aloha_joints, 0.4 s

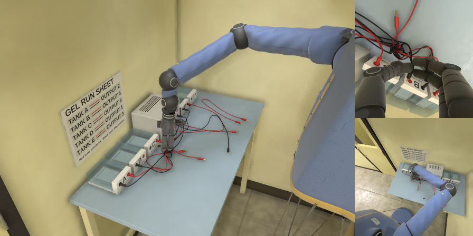R joints 80 30 -101 97 -69 -14 26, 770 -84 98, 10 7 -99, -62 78 -1, 0, tips 0 -13 159, 15 6 160, -15 9 160. Torso joints 908. Base. Camera 136 843 1016, 43 -71 -55, -86 -51 -2
[1.402, 0.522, -1.767, 1.686, -1.203, -0.247, 0.462, 0.00, 0.000, -0.013, 0.159, 0.015, 0.006, 0.160, -0.015, 0.009, 0.160, 0.908, 0.000, 0.000, 0.000]

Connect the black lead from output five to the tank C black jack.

[1.347, 0.502, -1.767, 1.583, -1.165, -0.302, 0.646, 0.00, 0.000, -0.007, 0.156, 0.015, 0.002, 0.158, -0.015, 0.004, 0.158, 0.908, 0.000, 0.000, 0.000]
